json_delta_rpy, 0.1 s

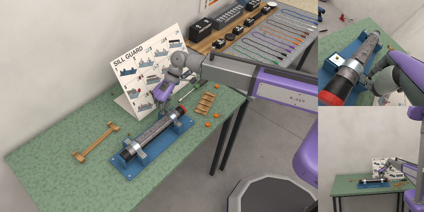R 671 266 84, 0 2 -100, 5 100 2, 0, tips 16 41 122, 16 62 122, 7 32 71, -7 29 64, -17 31 56. Base. Camera 198 811 929, 45 -48 -75, -75 -66 -2

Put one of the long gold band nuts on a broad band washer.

{"arm": {"position": {"x": 0.0, "y": 0.5, "z": -0.4}, "rotation": {"roll": -0.1, "pitch": 0.2, "yaw": 0.0}}}
